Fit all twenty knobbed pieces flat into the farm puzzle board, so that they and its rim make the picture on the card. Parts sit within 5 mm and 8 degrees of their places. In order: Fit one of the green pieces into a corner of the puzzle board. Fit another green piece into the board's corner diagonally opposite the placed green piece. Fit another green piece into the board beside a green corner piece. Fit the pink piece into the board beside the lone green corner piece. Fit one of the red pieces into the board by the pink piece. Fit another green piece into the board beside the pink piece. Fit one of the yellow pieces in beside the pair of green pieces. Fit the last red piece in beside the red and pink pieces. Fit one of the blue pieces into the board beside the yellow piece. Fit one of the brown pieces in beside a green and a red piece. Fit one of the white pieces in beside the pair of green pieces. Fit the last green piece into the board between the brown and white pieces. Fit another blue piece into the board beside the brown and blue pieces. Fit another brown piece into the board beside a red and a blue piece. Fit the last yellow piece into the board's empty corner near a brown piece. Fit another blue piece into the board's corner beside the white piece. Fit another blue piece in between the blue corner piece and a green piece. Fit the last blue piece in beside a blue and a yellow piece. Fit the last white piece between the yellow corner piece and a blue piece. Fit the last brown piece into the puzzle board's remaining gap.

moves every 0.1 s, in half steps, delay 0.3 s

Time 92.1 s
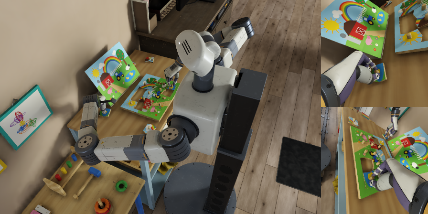C548 R505768534496600498410496456002t515534624i516559626m507545563r490543556l478542551e599683541 L407770487500600504508504400002t515467624i516442626m507457574r490460566l478461559e422709381

R491450524500516500500m500499505r501496503l501497503 L528448502500504500500m500500497r500500497l500500498
R479450543500522500500m500499504r500499505l501498505 L555446506500508500500m500500497l500500498
R456466565500528500500i499500500m500499507r500499504 L588450515500510500500t501489497m500500497r500500497l500500498
R437486581500530500500r500501505l500500502 L611460522498510499500
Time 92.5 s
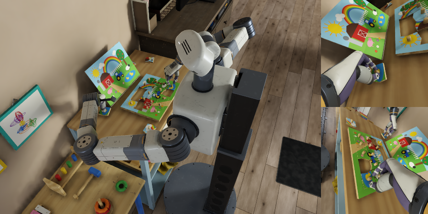C548 R505763535496600498408496461009t515530624i516564626m507544565r490542557l478540552e601682539 L409765487500600504507504400000t515465624i516443625m507457570r490460562l479461556e421707381

R420498590500532500500m499500505r500499505l500501503 L629478530498510499500m500500497r500500497l500499498e503484532
R409500594502532501500 L638490536500510500500
R404500590502532501500m500500502r500500502l500500503 L640498542500510500500m500500497r500499498l500499498
R401500588503532499500r500500501 L640500546501512498500
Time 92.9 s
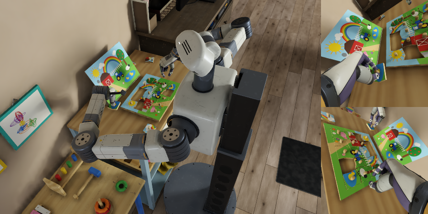C548 R496758547496600498403496477009t515530624i515564626m507543571r490541562l479539556e598683542 L426757490500600504501504400001t515465624i517443625m507456567r490460560l479460554e421704381

R400500585503532499500 L640500551501512498500
R397502586502532501500 L638502554500512500500m500499499r499499499l500499499e535508590
R394500583502534501500e398518525 L636500558500510500500e541502595
R395500581502534501500 L630500562500510500500
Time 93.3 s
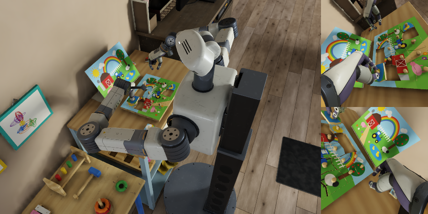C548 R475758567496600499400496500008t515530624i515564626m507543574r490540566l478539559e578689552 L456757499500600504493504400001t515465624i517443625m507456564r491459557l478459552e424705396

R394500580502532501500 L626498562501510498500t502489497r500499499
R396504579502532501500 L618502560500510500500e567526587
R401510573503530499500 L601514552500510500500e569542570
R415516562503528499500 L580528542500508500500e562546551
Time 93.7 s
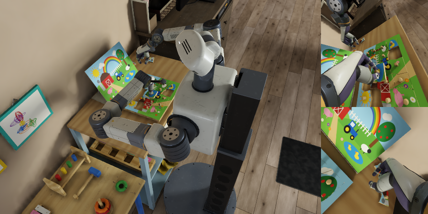C548 R455758582496600500403496522008t515530624i515564626m507543574r490540566l478539559e557693556 L481757511501600504486504401001t515465624i517443625m507455563r490458557l478458551e434706414

R437520545503522499500 L549538528e545548526
R457520530504516502500 L526540515502502501500e533550509
R479514517 L511528505e519538498
R492506507
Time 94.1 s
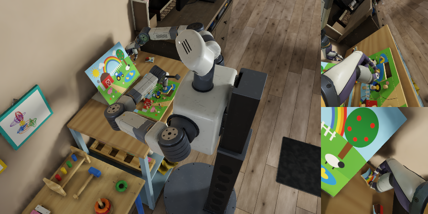C548 R438761594496600500408497540008t515530624i515564626m507543574r490540566l478539559e536696554 L498761520501600503481503402001t515465624i517443625m507455563r490458556l478458551e446714426

L500502500
hold
hold
hold
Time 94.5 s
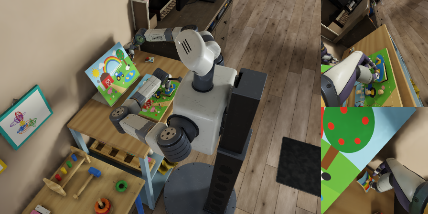C548 R435762596496600502410495543008t515530624i515564626m507543574r490540566l478539559e533697553 L499765520500600504480504402001t515465624i517443625m507455563r490458556l478458551e448718425

hold
R500512500 L500502500
R500526500t500501500i500498500 L500506500500498500500
R501538498t500505499i501494498 L500514500
R500536500t500504500i501494500 L502518501
R500528500t500504500i501495500 L502516501
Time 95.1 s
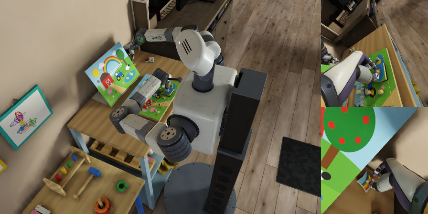C548 R435764597496600502410495543008t515530624i515564626m507543574r490540566l478539559e532698553 L499765520501600504480504402001t515465624i517443625m507455563r490458556l478458551e448719425

R500516500t500503501 L502510501t502491497i501507497r500499500
R500508500t500501499i500498499 Lt500497499i500503499
Rt501505498i501494498m500500499r500500499l501500499 L500504500t500501500i500499500r500501500
Rt501509496i501490496m500500497r500500497l501500497 L500502500t500504500i500497500r500501500
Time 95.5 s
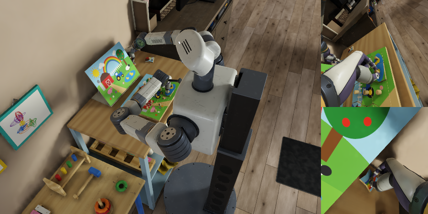C548 R435769596496600502410495542003t515533624i516559626m507543574r490540566l478539559e531700552 L499768521501600504481504402001t515465624i517443625m507455563r490458556l478458551e449720425

R500498500t501510497 L500498500t500505500i500496500
R503482499500492500500t501511497i502490497m500500497r500500497 L499480497
R507462494500482500500m500500497r500500497l501501498 L497464492500498500500t500501500i499497500m500500502r500501502l500501502
R523448484500468500500m500500497l501501498 L490452475i499498500m500500504r500501504l500501503
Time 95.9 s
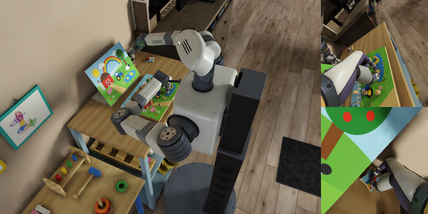C548 R435770596496600502410495543001t515534624i516557625m507543573r490540565l479539558e531701552 L499769521501600504481504402004t515467624i516441625m507455563r490458556l478458551e449721425

R541444469498454499500t501510497m500500497r500500497l500500498 L480454453500496500500m500501504l501503504
R565450451498442499500i501490496m500500497r500500497l500500498e578482513 L467468425500496500500m499501507r500501506l501501505
R583460433500436500500e592478512 L460488402500496500500m499500505
R597476417500432500500m500500497r500501497l500501498 L453498385498496499500r500500504l500500503e433502402
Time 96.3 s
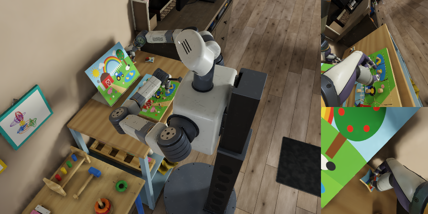C548 R437765595496600502406495532000t515535624i517557625m507543569r490540561l479540555e534699553 L499763519501600504482504402009t515470624i516437625m507456565r490459558l478459552e447718424

R599488407498432499500 L450500377498496499500m500500502r500500502e437500390
R597496398496430498500 L447500373498496499500m500500502r500500502l500500502e444498380
R586500393498432499500m500501498r499501499l500501499 L449502374498496499500m500500502e453500376
R573500384498430499500 L447502373498496499500m500500502e460494368
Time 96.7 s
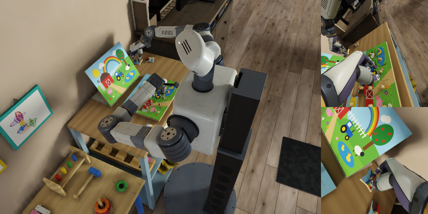C548 R454757581496600501401496487000t515535624i516557625m507543565r490541558l479541552e556695555 L490759499501600505485505401008t516470624i515437625m506456571r490460564l479461558e433718405

R557502374498430499500 L447504373497496501500e469490364
R528500370496430498500r500502499 L453508385497496501500e481490367
R499502367496430498500 L459516399498496499500e493492379
R464502379496432498500 L469520426
